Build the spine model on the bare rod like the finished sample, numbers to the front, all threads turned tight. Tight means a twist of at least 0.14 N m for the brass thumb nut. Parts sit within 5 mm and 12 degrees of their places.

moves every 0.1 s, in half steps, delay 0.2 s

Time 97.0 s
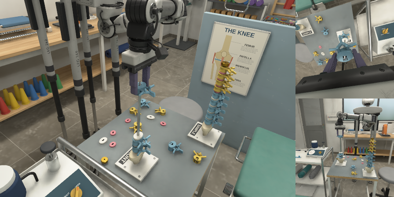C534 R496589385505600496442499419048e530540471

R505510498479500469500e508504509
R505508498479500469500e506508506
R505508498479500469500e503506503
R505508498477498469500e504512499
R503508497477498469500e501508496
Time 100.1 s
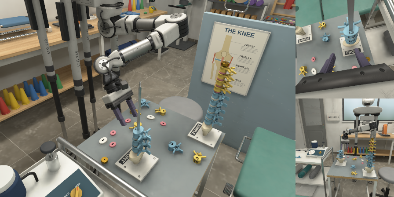C534 R489633406540587471442500419061e537557474

R551514568522500529500
R560512559522500529500
R563514551522500529500
R562524542520500528500
R553534531517500525500
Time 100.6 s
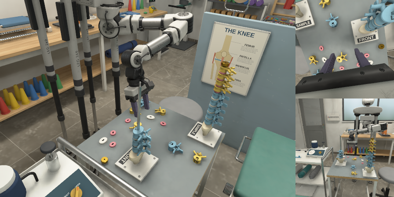C534 R503637423515598490441500419061e546561502

R533538520513500517500
R516536510509500511500
R506522502
hold
hold
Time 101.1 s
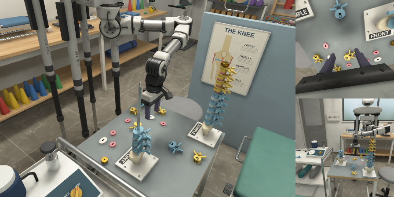C534 R511645427500600500441500419061e547567509

hold
B497499500
B490497500
B479493500
R497498501 B469489500
B459485500
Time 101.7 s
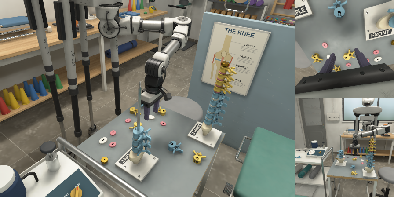C534 R507645428500600500441500419061e543567510

B451482500
B444480500
B440479500
B438478500
B437477501
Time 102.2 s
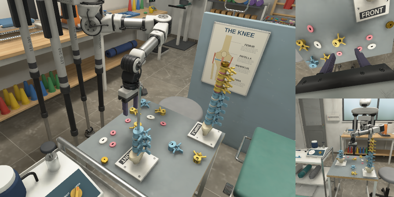C534 R479645436500600500441500419061e515567517

B439478501
B442479500
B447481500
B454483500
B462487500
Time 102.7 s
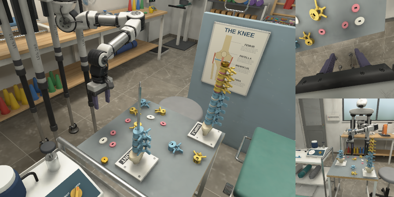C534 R446645444500600500442500419061e482567526

B472490500
B482494500
hold
hold
hold
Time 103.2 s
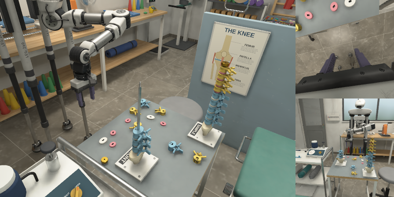C534 R432645448500600500442500419061e469567529

R524504504500512500500 B499500500
R549506511500526500500
R576510518500536500500
R595514520500544500500
R603518521501550498500
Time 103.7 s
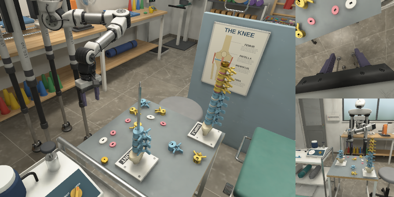C534 R442646450500600500429500430061e469567535

R605518521501552498500
R605518519500554500500
R605518519500552500500
R596518516493548496500
R584516514485542495500
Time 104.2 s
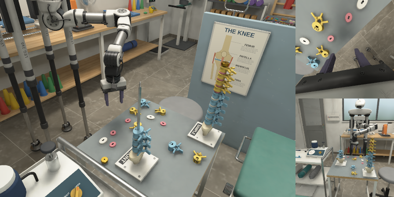C534 R470651454499600499405499469061e469569543

R568514511476536496500
R559512508470530496500
R555512506465528497500
R551512505466526499500
R549512504468524502500
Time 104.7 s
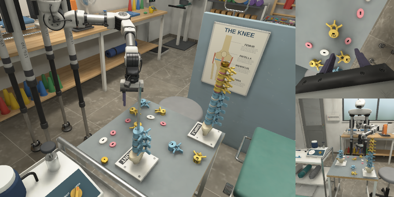C534 R488655456499597476400500501061e466577556

R547512504469524504500
R549514504467520503500
R551516505466514505500
R552518503465506505500
R551522500466502505500
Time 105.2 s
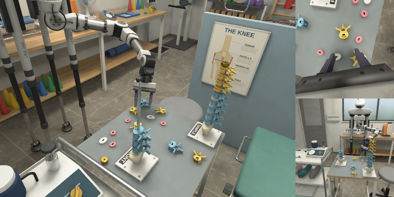C534 R502658457489586449402499520061e461593564

R539526497475500504500
R526526492484500503500
R513518494
hold
R500500500
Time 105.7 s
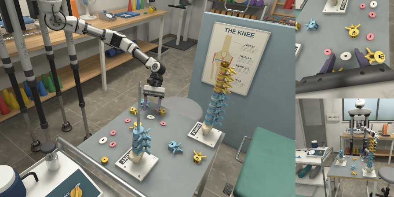C534 R511664456485573434402500521061e458606561

hold
R500502500
R498520495
R497538490
R497540490
R499532497
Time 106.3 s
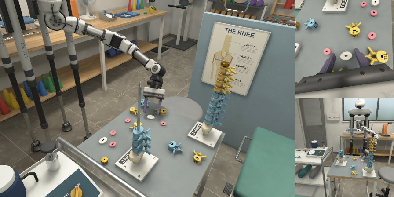C534 R511668455486573434402500521061e458607559

R500518500
hold
hold
R500500500500500500479
hold
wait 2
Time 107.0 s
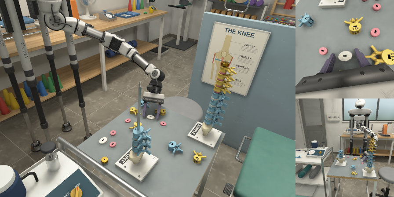C534 R510672455486573434402500521061e457610558

hold
R500500500500500500494
hold
hold
R500474500500498500500
R499446496500494500500
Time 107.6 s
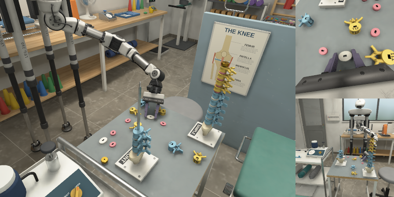C534 R510672455486573434402500521043e457610558

R500422481500484500500
R496410463498472499500
R494404449498466499500
R493402447498466499500e517440506
R494404445500466500500
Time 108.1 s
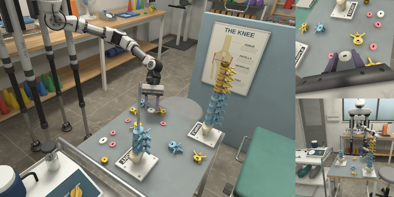C534 R510652448498573432400500503043e460598563

R494406443500464500500
R493406440497464501500
R493406440497464501500
R493406440498464499500
R493408440500464500500
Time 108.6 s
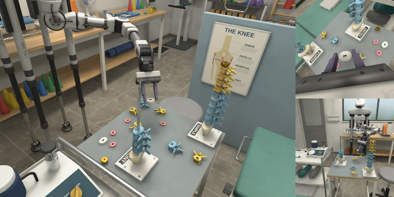C534 R508627433520573435404500471043e466578557

R491408440500464500500
R493408440498464499500
R493408440498466499500
R493410440499466502500
R494410439500464500500
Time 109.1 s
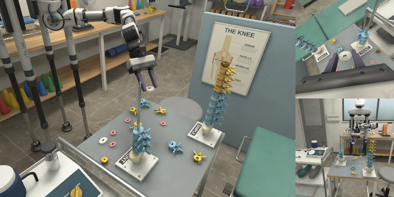C534 R506603417540573445419500442043e468561540

R493410440500464500500
R492416444498468499500
R493428453498474499500
R498446463500482500500
R498460474500492500500
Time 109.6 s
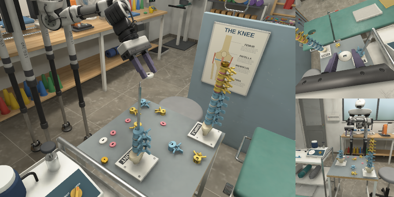C534 R504581402554573459439500420043e464547517

R500480487
R501494496
R500500500
hold
R498500495
R490500473500498500500
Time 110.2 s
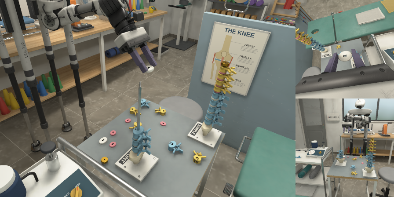C534 R504576399556573461442500418043e462544512

R481500451
R475500437
R475500437
R480502453
R488504473
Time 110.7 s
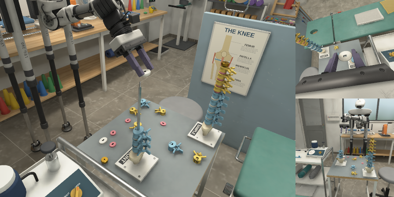C534 R499576388556573461443500418043e457545499

R496508488
R498512495
R498516499
R500516500
R502510501
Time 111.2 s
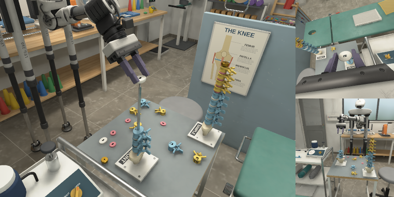C534 R497578383556573461443500418043e456546496

hold
hold
R500522500
R500546500
R500570500
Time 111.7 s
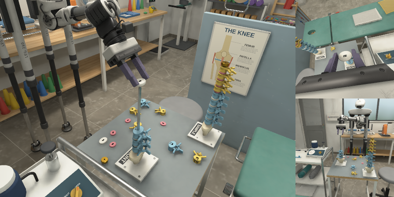C534 R497580383556573461443500418043e457548496

R500584500
R500596500
R500600500
R500600500
R500598500
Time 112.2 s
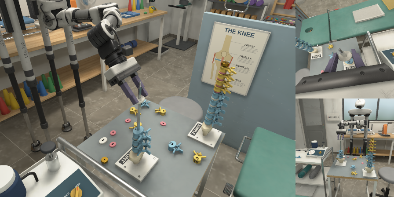C534 R497601383556573461443500418043e459558497

R500588500
R500572500
R500552500
R500536500500500500514
R500520500
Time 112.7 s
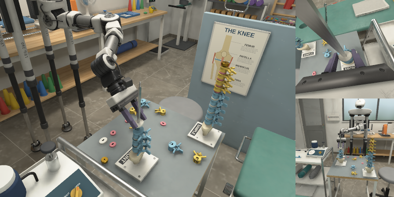C534 R497624383556573461443500418043e460569496

hold
hold
hold
hold
hold
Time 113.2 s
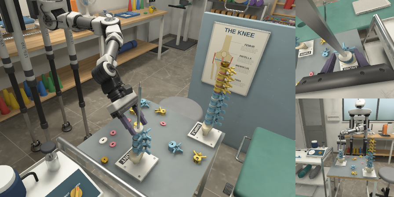C534 R497627383556573461443500418057e460570496

hold
R483492513
R463488527500500500504
R457490551500502500500
R461498569
R481512586500504500500e526488579
R497526596502506501500e524492591
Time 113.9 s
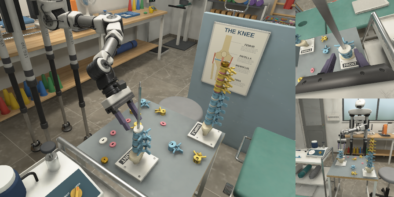C534 R490625391556573460442500418057e464567506

R507532602502506501500e520500596
R507534602502504501500e514502600
R509532598500504500500
R510534599500506500500
R510534599500506500500
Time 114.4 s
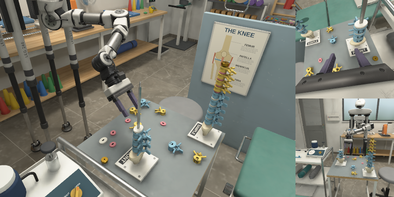C534 R489632416554573458439500421061e469567531

R512536599502506501500e491502599
R510536599502506501500e485504592
R512536599e481502593
R513538598500504500500
R513538598500506500500
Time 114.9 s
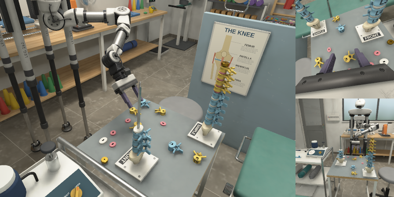C534 R492641443552573455435500424061e466569558

R511542597502506501500
R514540596502506501500e464502581
R516542594500506500500e460498573
R515546592500506500500e461502569
R514546583e463512559
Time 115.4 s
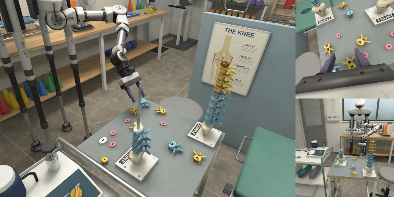C534 R496651468549573453431500428061e457570580

R515542568500504500500e460534554
R513542547e467550541
R512532525e477548524
R506520508e491528508
Re497510501
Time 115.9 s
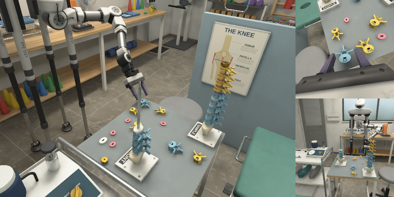C534 R500663486548573451428500430061e447579593

R500500500
hold
R500504500
R499520497
R498538495e495544496
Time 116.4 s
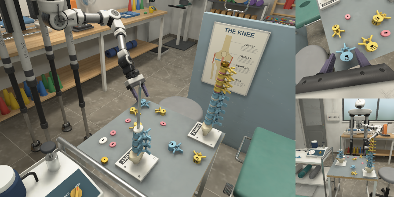C534 R501664486548573451428500430061e447581593

R498540495e489552501
R498530499e487546502
R498516499e491528501
Re498508499
hold
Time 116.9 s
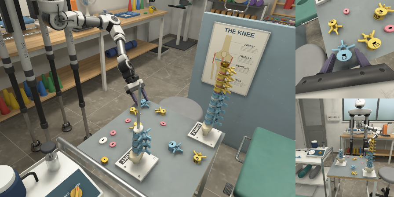C534 R500672486548573451428500430061e445591593

R500500500501500503479
hold
R500500500500500500500
hold
hold
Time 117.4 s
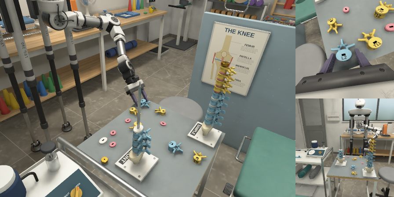C534 R500672486547574452428500430061e445591592

hold
hold
R500498500500500500493
hold
R500500500500500500504
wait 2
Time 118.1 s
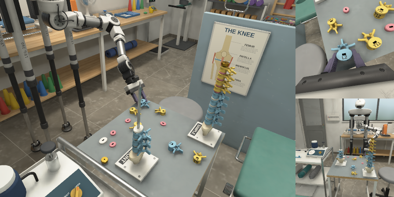C534 R500672486547573451429500430045e445591592

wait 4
R500474500
R502448494
R502430475500498500500
R502422452500496500500
R503418436500494500500e536464462
R503420429e539464454
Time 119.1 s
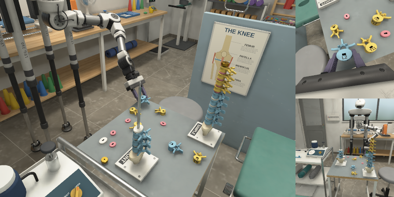C534 R500661482548573452429500429045e448583591

R504420427498496499500e538462450
R504420425498496499500
R503422425500496500500
R503422425500494500500
R503424425
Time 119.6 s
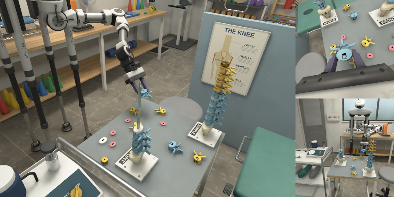C534 R501640463550573454432500427045e459573576

R503424423499496497500e527456427
R503424423499496497500e523456426
R503424423498494499500
R503426425
R503426425500496500500
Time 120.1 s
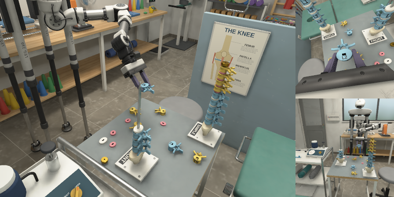C534 R502620443552573456435500424045e466563557

R503424423500496500500
R503424423500496500500
R503426425498494499500
R503426425
R503424423501496498500
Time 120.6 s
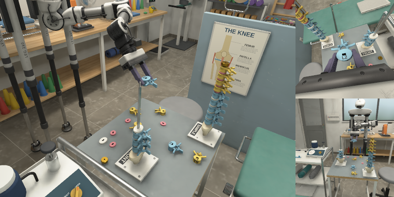C534 R503600423553574458439500421045e467554536

R503424425501496498500
R502432433498496499500
R502440444498496499500
R502452456
R500464468
